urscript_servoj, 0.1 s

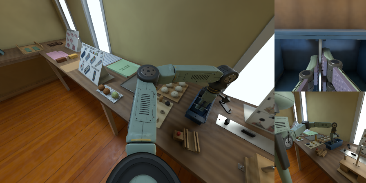R joints -8 103 90 91 76 89 42, 657 -338 59, 0 0 -100, -82 57 0, 3. Torso joints 619. Base. Camera 238 12 534, 73 10 -68, 14 -99 0
servoj([-0.1456, 1.8060, 1.5793, 1.5908, 1.3344, 1.5542, 0.7332])
rq_move(248)
set_torso([0.619])
set_base([0.000, 0.000, 0.0000])

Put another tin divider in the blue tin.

servoj([-0.1459, 1.8054, 1.5804, 1.5921, 1.3354, 1.5528, 0.7324])
rq_move(216)
set_base([0.000, 0.000, -0.0001])
